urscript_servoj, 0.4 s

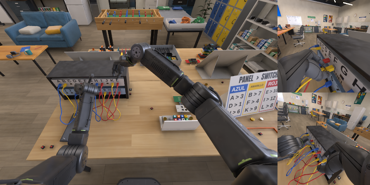R joints 70 4 -58 65 74 -64 19, 589 125 310, -29 37 -88, 78 62 0, 11, tips 13 22 104, 13 56 106, 6 36 62, -8 34 56, -18 33 50. L joints 24 8 -1 87 -35 -71 103, 640 352 179, 69 4 -72, -3 -100 -8, 5, tips 14 -25 105, 13 -49 106, 5 -36 60, -8 -34 53, -18 -33 49. Torso joints 871. Base. Head 0 48. Camera 135 1 689, 67 0 -75, 0 -100 0
servoj([1.2280, 0.0772, -1.0072, 1.1271, 1.2971, -1.1234, 0.3327]) # right
rq_move(220) # right
set_thumb([0.013, 0.022, 0.104]) # right
set_index([0.013, 0.056, 0.106]) # right
set_middle([0.006, 0.036, 0.062]) # right
set_ring([-0.008, 0.034, 0.056]) # right
set_little([-0.018, 0.033, 0.050]) # right
servoj([0.4164, 0.1343, -0.0252, 1.5246, -0.6045, -1.2318, 1.7947]) # left
rq_move(240) # left
set_thumb([0.014, -0.025, 0.105]) # left
set_index([0.013, -0.049, 0.106]) # left
set_middle([0.005, -0.036, 0.060]) # left
set_ring([-0.008, -0.034, 0.053]) # left
set_little([-0.018, -0.033, 0.049]) # left
set_torso([0.871])
set_base([0.000, 0.000, 0.0000])
set_head([-0.0006, 0.8394])

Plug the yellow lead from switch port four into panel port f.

servoj([1.2279, 0.0762, -1.0070, 1.1233, 1.2981, -1.1227, 0.3299]) # right
set_index([0.012, 0.057, 0.106]) # right
servoj([0.3180, 0.1954, -0.0473, 1.6117, -0.5528, -1.1382, 1.8571]) # left
rq_move(252) # left
set_thumb([0.013, -0.028, 0.104]) # left
set_index([0.013, -0.047, 0.105]) # left
set_ring([-0.009, -0.034, 0.053]) # left
set_base([0.000, 0.000, -0.0001])
